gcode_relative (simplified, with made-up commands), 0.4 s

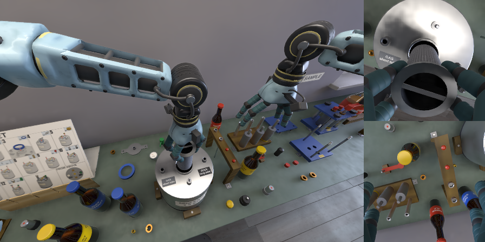R 436 -260 1074, 0 1 -100, 0 100 1, 112, tips 19 -66 131, 19 66 131, -19 66 131, -19 -66 131. L 354 -11 1022, 1 0 -100, 59 -81 1, 36, tips 18 26 131, 19 -26 130, -19 -27 130, -19 27 130. Base. Head 0 45. Camera 135 -1 1368, 70 0 -71, 0 -100 0

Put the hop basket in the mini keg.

T2 G91 G1 X0.9 Y1.7 Z-19.8 A-0.3 B-0.3 C1.0 S21.7
